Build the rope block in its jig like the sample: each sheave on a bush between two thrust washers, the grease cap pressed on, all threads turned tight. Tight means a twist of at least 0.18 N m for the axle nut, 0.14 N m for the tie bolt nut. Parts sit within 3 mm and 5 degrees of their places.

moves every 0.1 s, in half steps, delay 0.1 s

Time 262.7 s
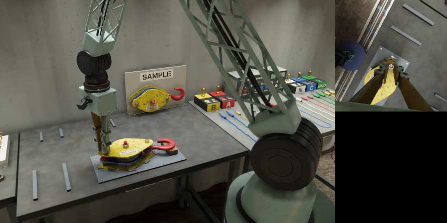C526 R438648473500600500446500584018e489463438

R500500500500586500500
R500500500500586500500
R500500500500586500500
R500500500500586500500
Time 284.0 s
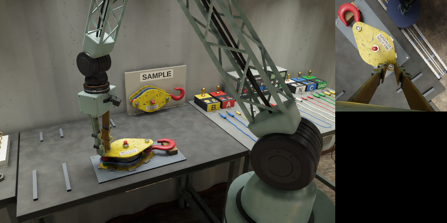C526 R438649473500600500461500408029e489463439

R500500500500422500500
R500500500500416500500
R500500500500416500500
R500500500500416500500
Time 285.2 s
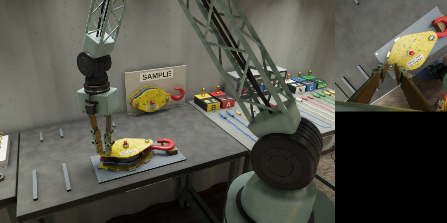C526 R438649473500600500598500481029e489463439

R500500500500416500500
R500500500500416500500
R500500500500416500500
R500500500500416500500
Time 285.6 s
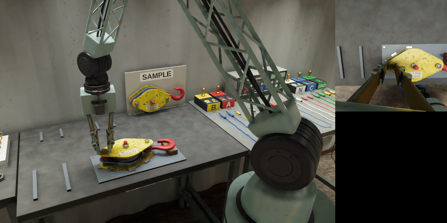C526 R438649473500600500591500541029e489463439

R500500500500416500500
R500500500500416500500
R500500500502416499500
R500500500502416499500
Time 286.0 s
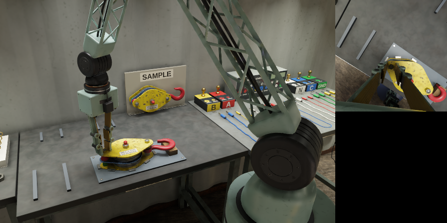C526 R438649473500600500551500586029e489463439

R502500499500416500500
R500500500500416500500
R500500500500416500500
R500500500500416500500
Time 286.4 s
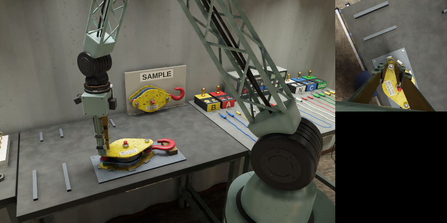C526 R438649473500600500492500600029e489463439

R501500502500416500500
R500500500500428500500
R500500500500460500500
hold
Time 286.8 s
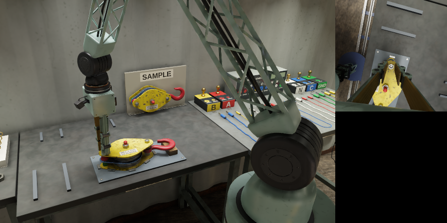C526 R438649473500600500442500581029e489463439

R500500500
hold
R500500500500500500478
hold
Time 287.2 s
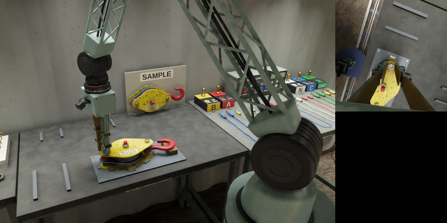C526 R438649473500600500440500580027e489463439

hold
hold
hold
hold
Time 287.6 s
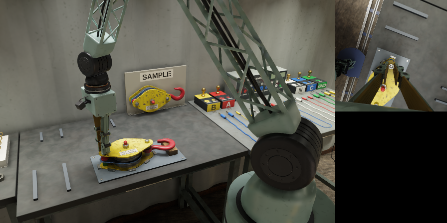C526 R438649473500600500440500580018e489463439

R500500500500514500500
R500500500500544500500
R500500500500570500500
R500500500500582500500
R500500500500584500500
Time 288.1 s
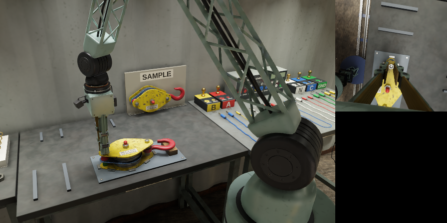C526 R438649473500600500472500596018e489463439

R500500500500584500500
R500500500500584500500
R500500500500584500500
R500500500500584500500
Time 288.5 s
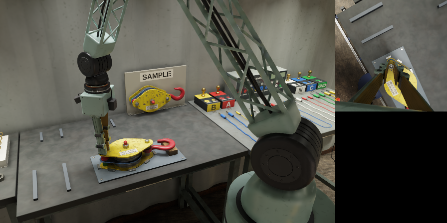C526 R438649473500600500532500595018e489463439

R500500500500584500500
R500500500500584500500
R500500500500584500500
R500500500500584500500
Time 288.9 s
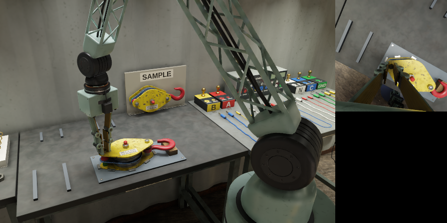C526 R438649472500600500581500559018e489463439

R501500502500584500500
R501500502500584500500
R501500502500584500500
R500500500500584500500
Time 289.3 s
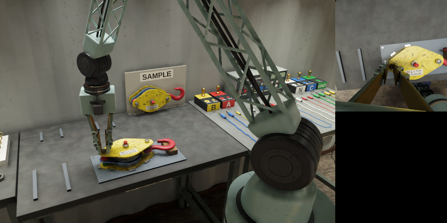C526 R438649472500600500600500494018e489463439

R501500502500584500500
R501500502500584500500
R501500502500584500500
R501500502500584500500
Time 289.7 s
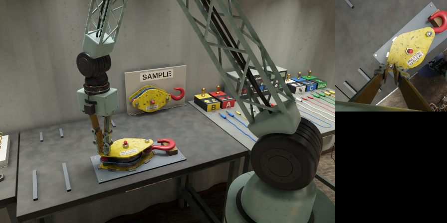C526 R438649472500600500583500444018e488463439

R501500502500584500500
R501500502500584500500
R501500502500580500500
R503500501500570500500
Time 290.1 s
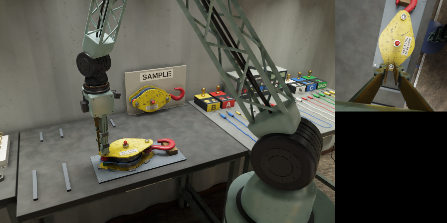C526 R438649473500600500529500404018e488463439

R503500501500560500500
R502500499500550500500
R502500499500540500500
R502500499500530500500
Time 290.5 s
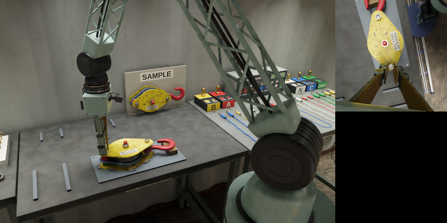C526 R438649473500600500496500400018e489463439

R500500500500522500500
R500500500500514500500
hold
hold
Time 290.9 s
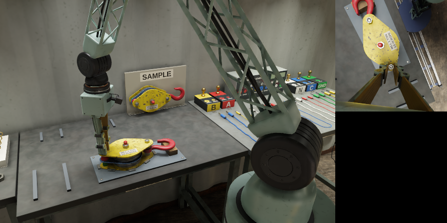C526 R438649473500600500484500401018e489463439

R500500500500504500522
hold
hold
hold
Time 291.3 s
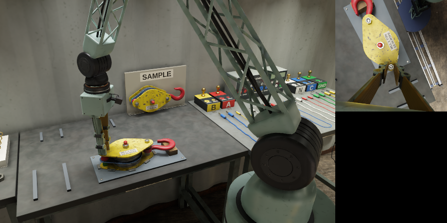C526 R438649473500600500483500401041e489463439

R501502502500500500500
hold
R500496500
R500478500
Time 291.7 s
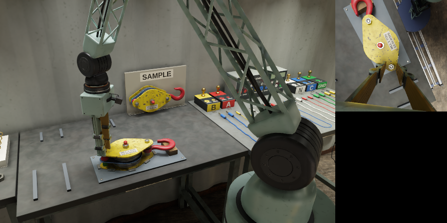C526 R438649473500600500483500401041e489463439

R500454500
R500426500
R500408500
R500398500
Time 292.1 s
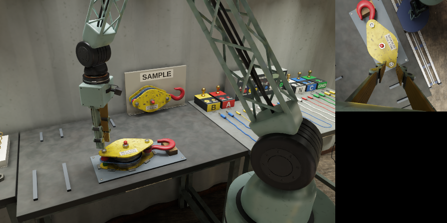C526 R438635473499600500483500401041e497456433

R500400500
R500410500
R500426500
R498448501
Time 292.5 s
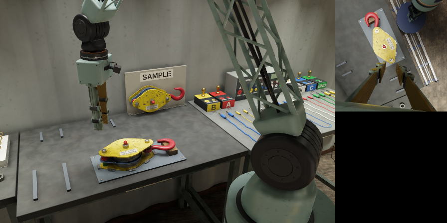C526 R438616473499600500483500401041e508448426

R500470500
R498488501
hold
hold
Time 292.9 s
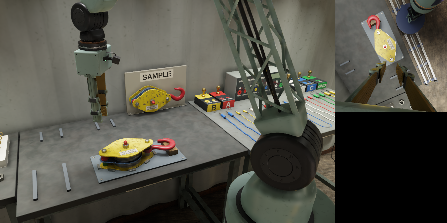C526 R438612473500600500483500401041e510447425

hold
hold
hold
hold
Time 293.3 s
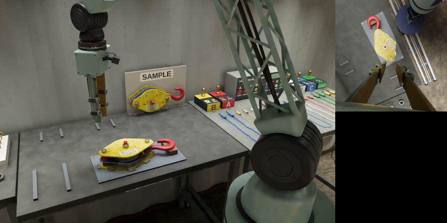C526 R438613473500600500483500401040e510447425

hold
hold
hold
hold
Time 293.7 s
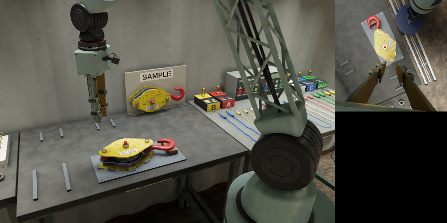C526 R438613473500600500483500401040e510447425

done
